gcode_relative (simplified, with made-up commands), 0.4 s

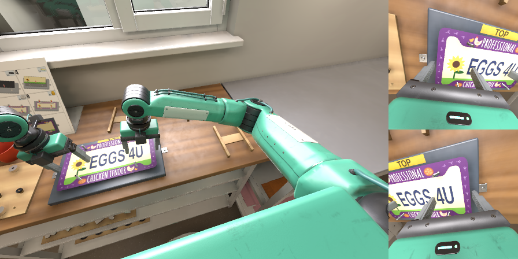R 501 69 50, 1 17 -99, 0 -99 -17, 92. L 500 301 50, 1 -17 -98, 0 -98 17, 92. Base. Head -16 48. Camera 131 -20 522, 64 -19 -75, -28 -96 0

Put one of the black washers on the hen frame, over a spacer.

T1 G91 G1 X0.5 Y-30.0 Z41.1 A-1.0 B0.3 C0.0 S92.1
T2 G91 G1 X-4.4 Y21.3 Z37.0 A1.1 B0.2 C0.0 S91.6
